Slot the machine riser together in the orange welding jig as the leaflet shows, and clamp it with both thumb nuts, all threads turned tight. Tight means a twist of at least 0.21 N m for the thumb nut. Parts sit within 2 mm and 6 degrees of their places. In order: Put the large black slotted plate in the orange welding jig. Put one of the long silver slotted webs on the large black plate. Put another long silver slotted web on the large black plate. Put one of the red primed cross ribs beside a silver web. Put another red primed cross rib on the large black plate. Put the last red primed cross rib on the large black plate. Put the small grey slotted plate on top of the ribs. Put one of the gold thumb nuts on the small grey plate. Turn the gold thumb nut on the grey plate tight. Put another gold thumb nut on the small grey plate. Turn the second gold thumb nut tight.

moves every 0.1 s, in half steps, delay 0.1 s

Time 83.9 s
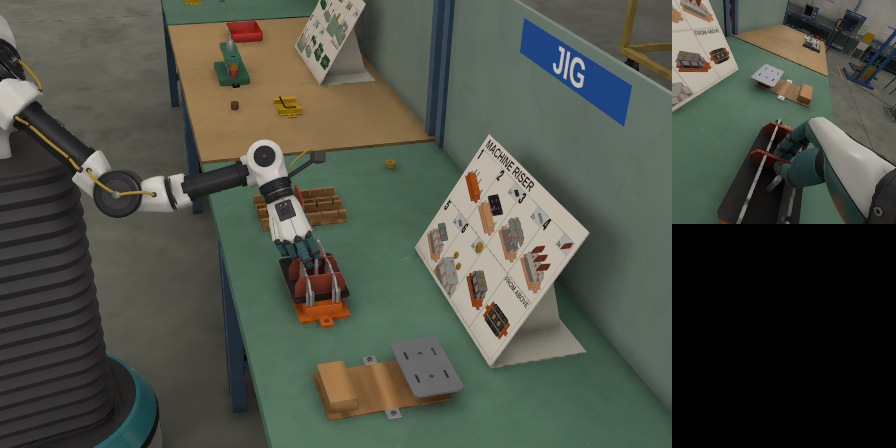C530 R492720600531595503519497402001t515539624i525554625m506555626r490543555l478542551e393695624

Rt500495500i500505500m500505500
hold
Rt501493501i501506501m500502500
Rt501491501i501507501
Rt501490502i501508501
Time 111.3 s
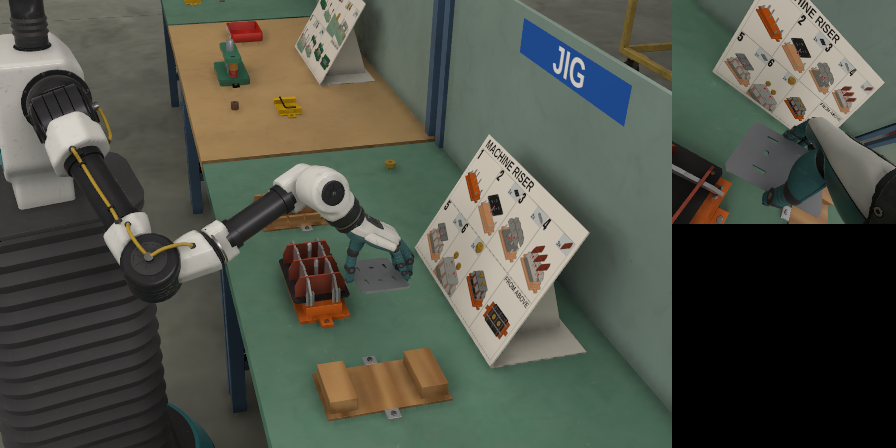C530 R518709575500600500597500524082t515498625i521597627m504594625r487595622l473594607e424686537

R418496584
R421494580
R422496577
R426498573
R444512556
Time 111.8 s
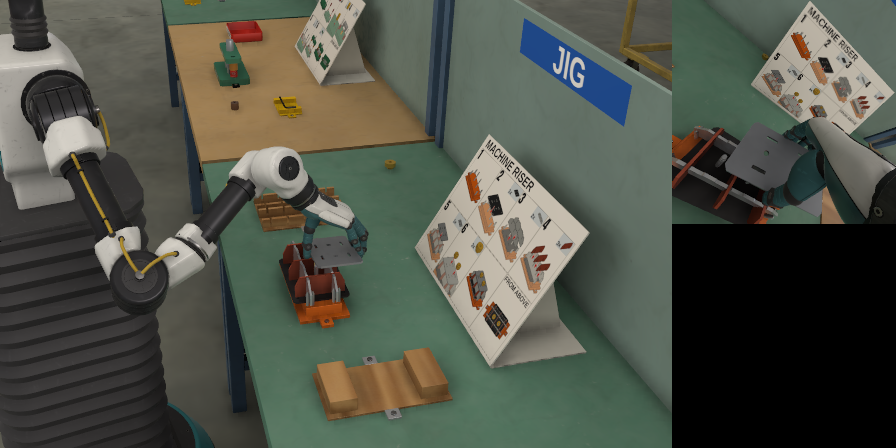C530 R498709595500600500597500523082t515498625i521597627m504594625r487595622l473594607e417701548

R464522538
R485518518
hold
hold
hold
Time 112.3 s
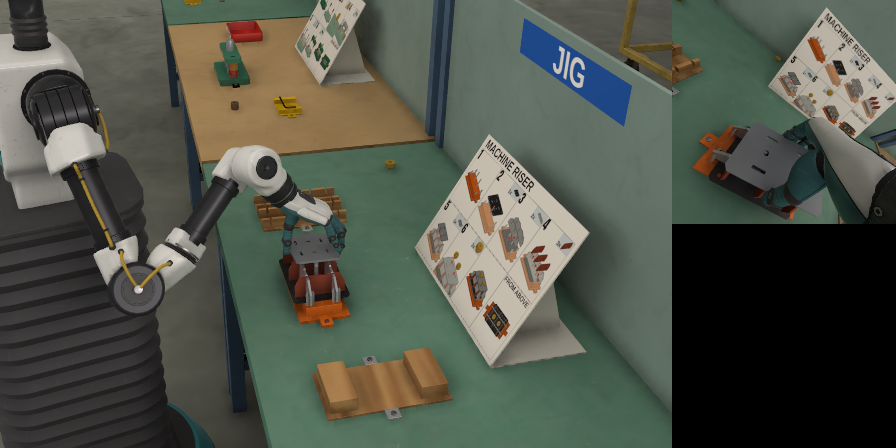C530 R492713601500600500597500524082t515498625i521597627m504594625r487595622l473594607e413709557

R497496504
hold
hold
R500494500510500501500
R504494498520500503500
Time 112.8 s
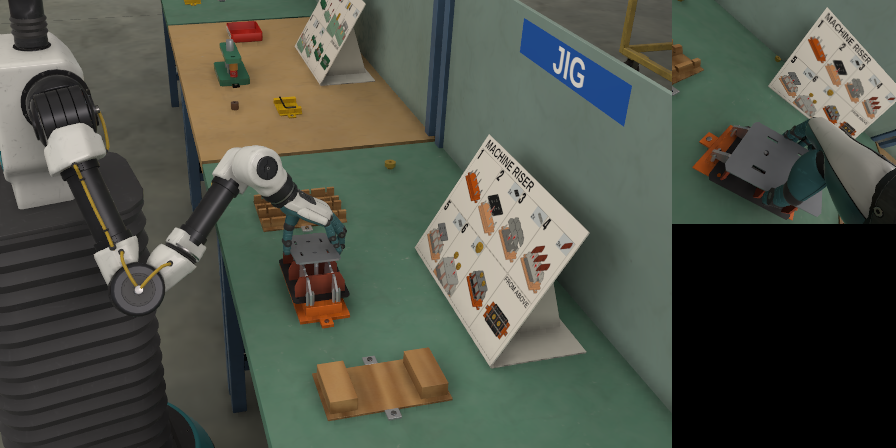C530 R492713601500600500597500524082t515498625i521597627m504594625r487595622l473594607e413709558

R503494496524500503500
R501494497524500503500
hold
R500494504507500501500
R499494507
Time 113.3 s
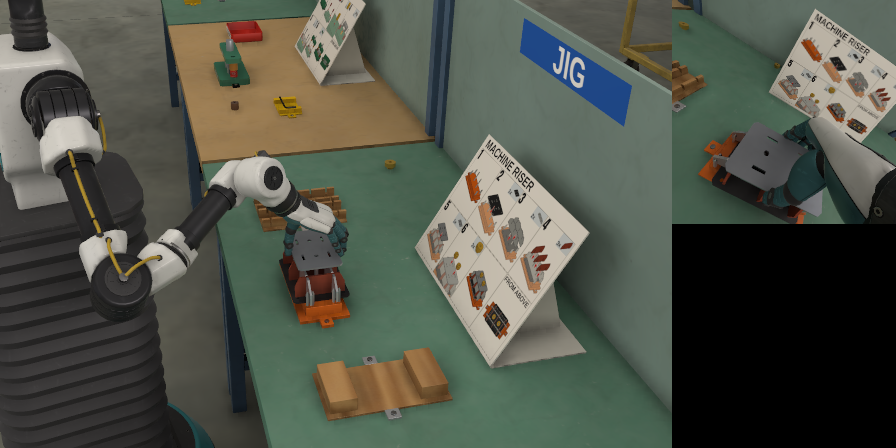C530 R492713600497599517597499524082t515498625i521597627m504594625r487595622l473594607e413693536

hold
hold
R499498503
R499500503502500499500
R499500503
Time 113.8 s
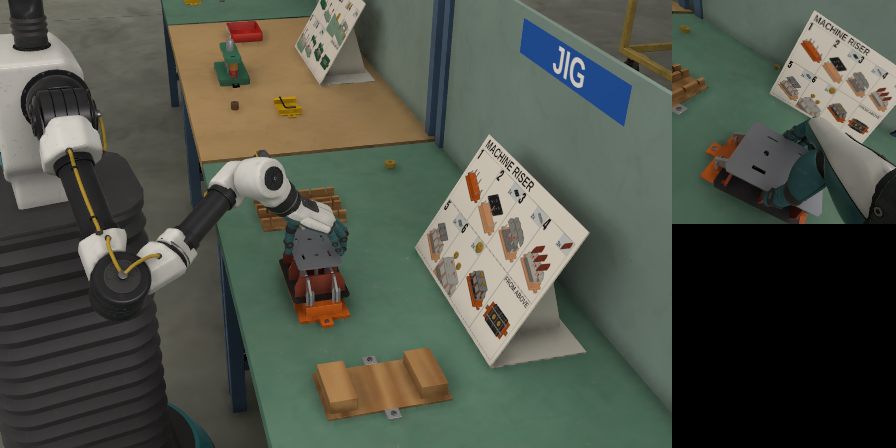C530 R492713601497598518597499524082t515498625i521597627m504594625r487595622l473594607e412692535

R499502503t501538498i499487502m500489500r501494500
R499506503
R499510503
hold
hold
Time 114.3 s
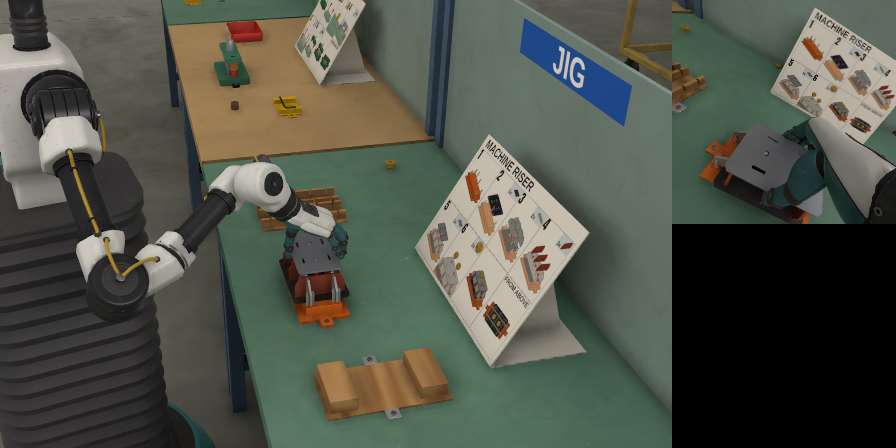C530 R492716601497598518597498524082t515498625i521597627m503594626r488595622l473594607e411694536

hold
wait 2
R501496502
R502496504
R502496504
hold
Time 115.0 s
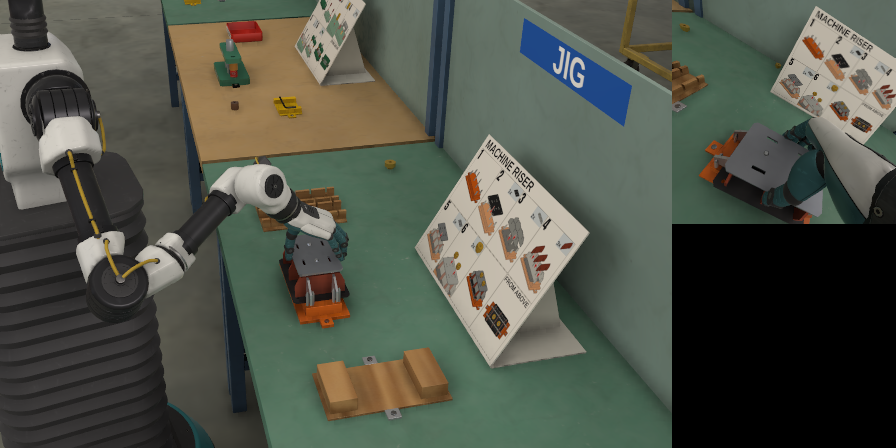C530 R493716601497598518597498524082t515498625i521597627m503594626r488594621l473594607e411695537

R501496502
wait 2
R501498502
R500502500502500499500
R502506499
R503506501
R501504502
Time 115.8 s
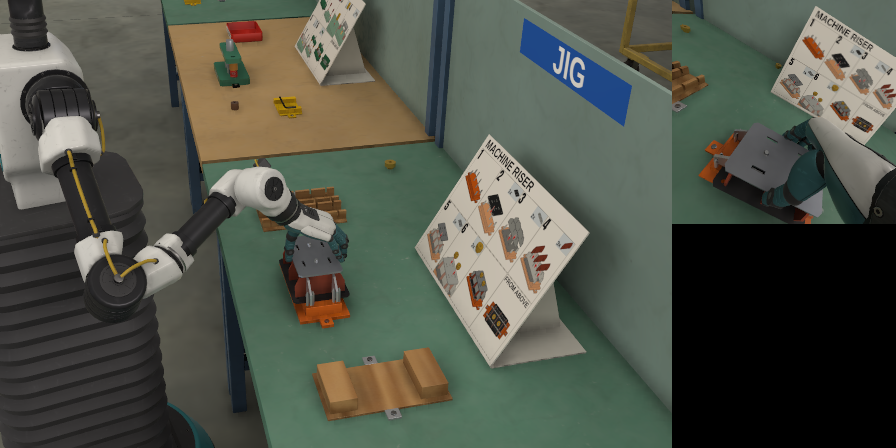C530 R493717601497598520597498524082t515498625i521597627m504593626r488594621l473594607e410694536

R496502502
R498504501i499489502m501491499r500494501
R501506502
hold
hold
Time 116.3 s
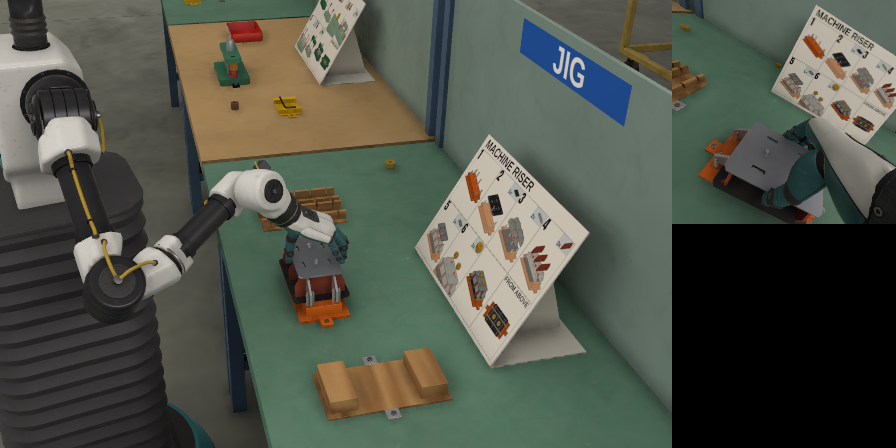C530 R493718601497598519597498524082t515498625i521597627m504593626r488594622l473594607e410695536

hold
R501494502
R501486502
R501486502
hold
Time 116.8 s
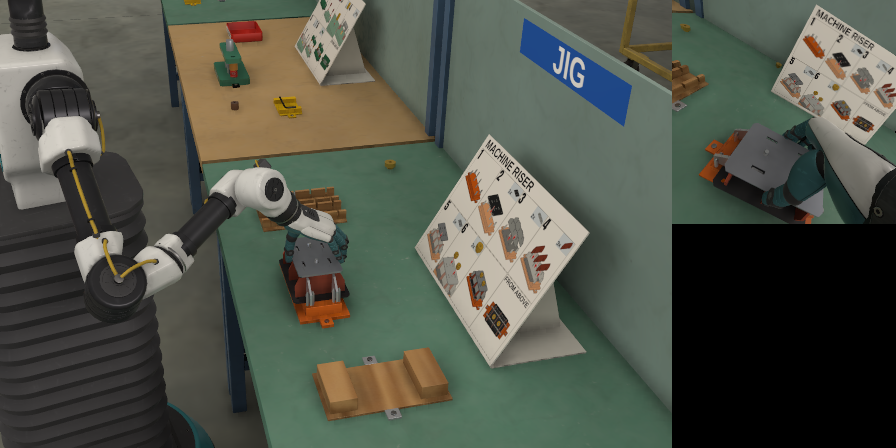C530 R493717601497598519597498524082t515498625i521597627m504594626r488594622l473594607e411693535

hold
R499492503
hold
R501494502502500499500
R501496502504500500500
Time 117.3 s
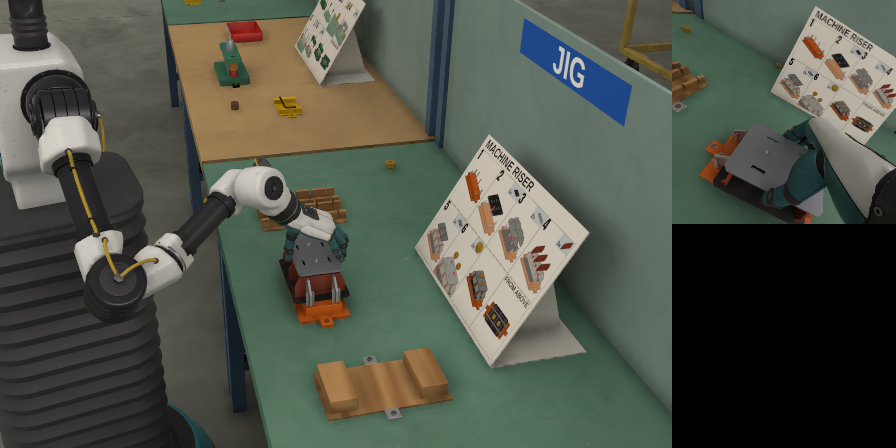C530 R493717601497598520597498524082t515498625i521597627m504594626r488594622l473594607e411693535

R503498501
R504502500
R503502501
R496502502t499538498i500489502r501495500
R495502503
